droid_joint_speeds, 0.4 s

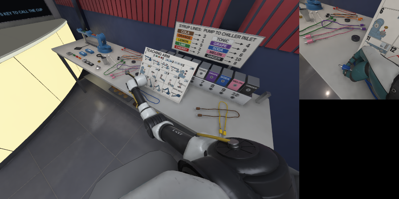R joints 42 -4 59 -9 -51 54, 718 -180 28, 34 42 -84, 78 -63 0, 3, tips 17 33 125, 16 57 126, 7 46 62, -10 43 55, -23 42 51. Torso joints 353. Base. Head -25 48. Camera 80 -36 600, 58 -28 -76, -42 -91 1

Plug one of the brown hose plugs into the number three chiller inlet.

[-0.01, 0.00, -0.07, -0.01, 0.09, 0.01, 1.00, 0.000, 0.000, 0.000, 0.000, 0.000, 0.000, 0.000, 0.000, 0.000, 0.000, 0.000, 0.000, 0.000, 0.000, 0.000, 0.000, 0.000, 0.000, 0.000, 0.00, 0.00]
